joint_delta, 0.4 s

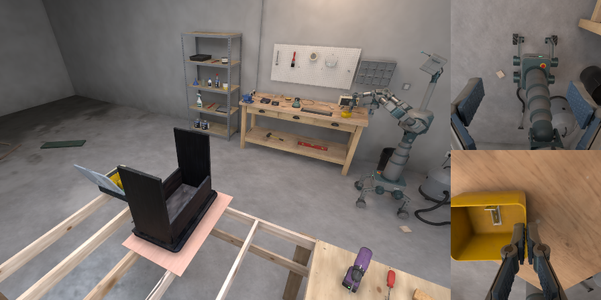R joints -53 132 26 62 -51 71 -138, 559 -531 954, 1 -1 -100, -73 -68 0, 2. L joints 127 30 -95 98 -60 98 -112, 442 97 1153, 0 0 -100, 0 -100 0, 96. Torso joints 321. Base. Camera 968 2716 2076, 34 -78 -52, -92 -40 0

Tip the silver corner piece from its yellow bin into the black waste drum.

R600481468536494555573498 L500500500501500500501500 B500500500
